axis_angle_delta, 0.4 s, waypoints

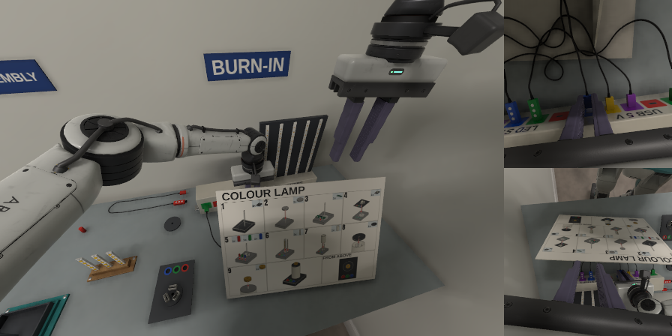R 429 -190 356, -1 1 -100, -1 100 1, 32. L 542 -2 55, -1 0 -100, -23 97 0, 15. Base. Head 0 41. Camera 154 0 559, 75 0 -66, 0 -100 0

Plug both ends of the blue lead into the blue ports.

right position: 0.0 0.0 0.0
left position: 1.4 0.4 0.1; rotation: 0.03 -0.58 0.81 0.8; gripper: 0.0
base: 0.0 0.0 0.0
head: 0.4 0.0
